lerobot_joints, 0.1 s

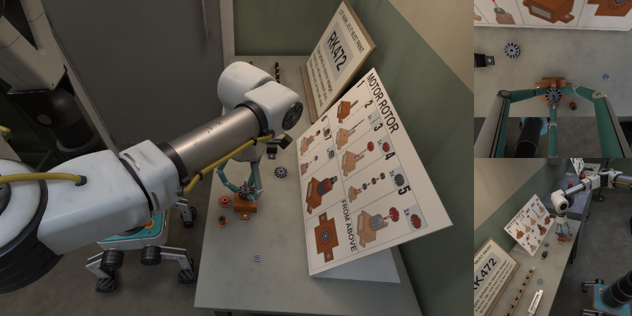R joints 69 56 -80 95 -103 85 -13, 504 -266 63, -1 -1 -100, -62 -78 1, 33, tips 0 -21 199, 20 12 199, -20 12 199. Torso joints 443. Base. Camera 463 -639 610, 4 66 -75, 100 -9 -3
{"j1.pos": 69.3, "j2.pos": 56.2, "j3.pos": -79.6, "j4.pos": 95.0, "j5.pos": -102.8, "j6.pos": 84.5, "j7.pos": -13.1, "grip.pos": 19, "thumb_x.pos": 0.0, "thumb_y.pos": -21.4, "thumb_z.pos": 198.8, "index_x.pos": 20.4, "index_y.pos": 12.1, "index_z.pos": 199.1, "middle_x.pos": -19.8, "middle_y.pos": 12.1, "middle_z.pos": 199.0, "t1.pos": 443.2, "forward.pos": 0.0, "left.pos": 0.0, "turn_left.pos": 0.0}

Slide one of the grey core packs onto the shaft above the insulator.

{"j1.pos": 68.5, "j2.pos": 56.0, "j3.pos": -79.9, "j4.pos": 94.5, "j5.pos": -103.3, "j6.pos": 83.5, "j7.pos": -13.2, "grip.pos": 10, "thumb_x.pos": 0.0, "thumb_y.pos": -11.4, "thumb_z.pos": 196.8, "index_x.pos": 6.2, "index_y.pos": 3.7, "index_z.pos": 194.5, "middle_x.pos": -6.6, "middle_y.pos": 3.5, "middle_z.pos": 195.0, "t1.pos": 443.3, "forward.pos": 0.0, "left.pos": 0.1, "turn_left.pos": 0.0}
